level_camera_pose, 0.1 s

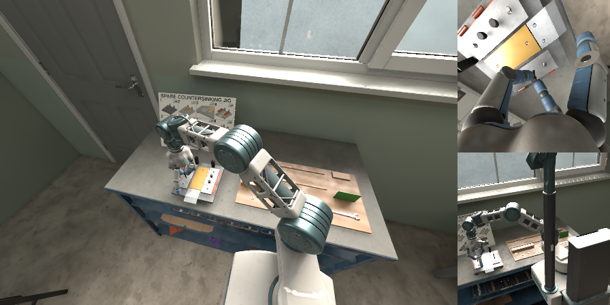R -204 641 457, 0 100 0, -100 0 7, 8, tips 0 -13 157, 104 0 153, 0 14 157, -103 0 153. Base. Camera 728, 0 74 67, 100 0 0
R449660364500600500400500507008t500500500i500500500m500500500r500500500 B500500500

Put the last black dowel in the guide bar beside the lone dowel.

R449663364500600500400500507000t500504498m500494497
